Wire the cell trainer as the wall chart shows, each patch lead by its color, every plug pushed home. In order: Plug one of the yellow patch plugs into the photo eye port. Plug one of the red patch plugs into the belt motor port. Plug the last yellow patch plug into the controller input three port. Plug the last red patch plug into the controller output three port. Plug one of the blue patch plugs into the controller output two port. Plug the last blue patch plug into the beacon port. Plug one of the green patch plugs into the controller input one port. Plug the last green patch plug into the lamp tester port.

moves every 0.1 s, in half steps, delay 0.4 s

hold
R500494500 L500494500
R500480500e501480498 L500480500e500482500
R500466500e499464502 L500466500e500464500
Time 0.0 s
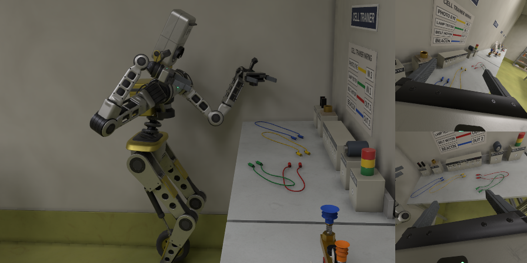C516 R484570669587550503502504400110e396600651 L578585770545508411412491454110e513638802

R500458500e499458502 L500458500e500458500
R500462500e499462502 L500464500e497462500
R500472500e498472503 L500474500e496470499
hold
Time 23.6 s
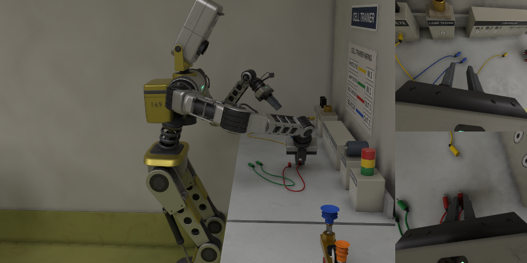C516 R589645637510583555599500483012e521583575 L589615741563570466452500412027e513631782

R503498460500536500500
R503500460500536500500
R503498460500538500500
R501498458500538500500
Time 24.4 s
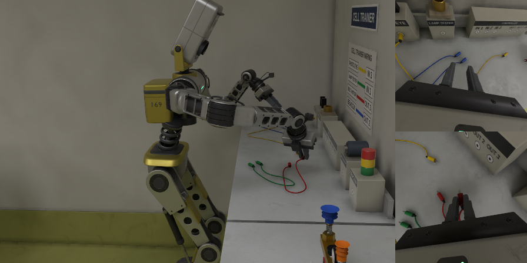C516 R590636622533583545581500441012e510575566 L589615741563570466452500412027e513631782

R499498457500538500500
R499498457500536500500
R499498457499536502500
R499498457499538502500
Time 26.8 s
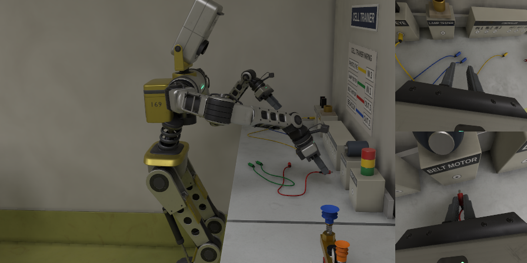C516 R601639590555583491485500401012e508573565 L589615741563570466452500412027e513631782

R520500497
R520500497
R518500496
R517500497
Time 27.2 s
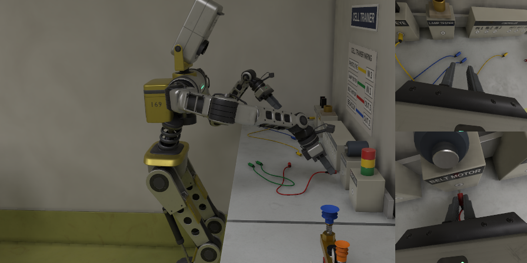C516 R607639590556582492486500401012e511573567 L589615741563570466452500412027e513631782

R518498499
R521498498
hold
hold
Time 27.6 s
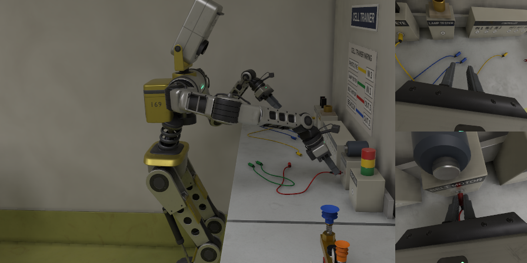C516 R610639589555583492486500401012e514574569 L589614741563570466452500412027e513631782

R503498502501500496500
R496498502
R495498504
hold
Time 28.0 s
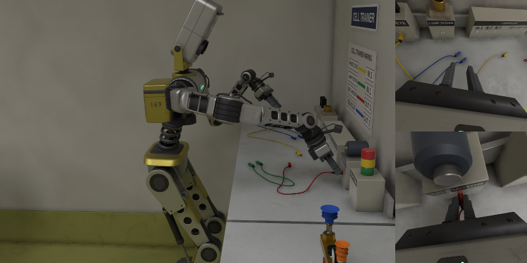C516 R611639589555583492486499401012e516574570 L589614741563570466452500412027e513631782

hold
R495498504500500500516
hold
hold
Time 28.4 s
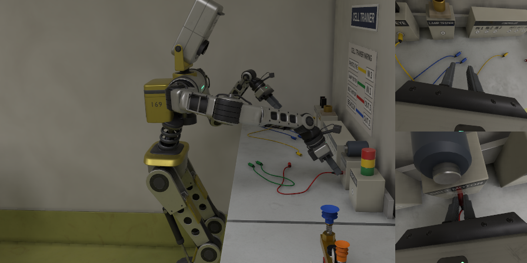C516 R611639589556582491485500401012e515574569 L589615741563570466452500412027e513631782

hold
R497488500 L501504486499504502500
R492468501 L503512462500512503500e516504485
R476452505500496500500e475474484 L505520436504522505500e527504477
